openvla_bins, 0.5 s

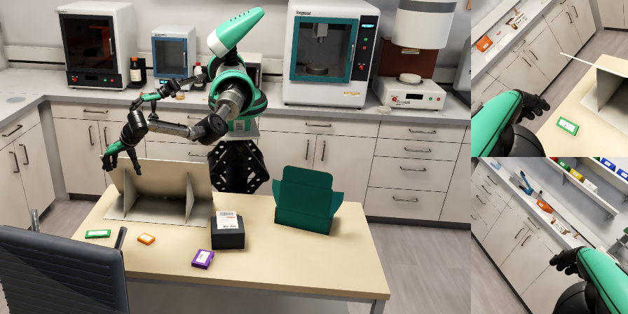R -484 -223 2149, -41 87 27, -84 -24 -49, 96, tips 15 -13 123, 21 105 124, 4 106 126, -13 107 122, -28 103 103. L -375 40 1405, 5 86 50, 90 19 -40, 95, tips 15 8 124, 21 -102 125, 4 -102 125, -12 -102 121, -28 -100 105. Base. Camera 1818, 3 -89 -45

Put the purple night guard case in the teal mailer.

128 128 128 128 128 128 255 128 128 128 128 128 128 128 128 128 128 128 128 128 128 128 198 182 98 124 107 120 252 128 128 128 128 128 128 128 128 128 128 128 128 128 128 128 128 128 128
